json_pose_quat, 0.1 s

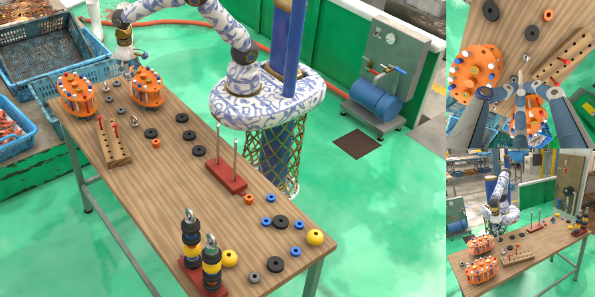R 449 -267 245, 1 1 -100, 100 0 1, 9, tips 0 -12 145, 12 7 146, -10 6 146. Base. Camera 1098 1300 1326, -44 -60 -67, -82 58 1
{"arm": {"position": [0.449, -0.267, 0.245], "rotation": [0.003, 0.706, 0.708, 0.006], "gripper": 0.009, "thumb": [0.000, -0.012, 0.145], "index": [0.012, 0.007, 0.146], "middle": [-0.010, 0.006, 0.146]}, "base": [0.000, 0.000, 0.000]}

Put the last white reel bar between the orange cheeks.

{"arm": {"position": [0.417, -0.309, 0.257], "rotation": [-0.001, 0.684, 0.729, 0.004], "gripper": 0.023, "thumb": [0.000, 0.012, 0.129], "index": [-0.019, -0.011, 0.120], "middle": [0.021, -0.012, 0.119]}}
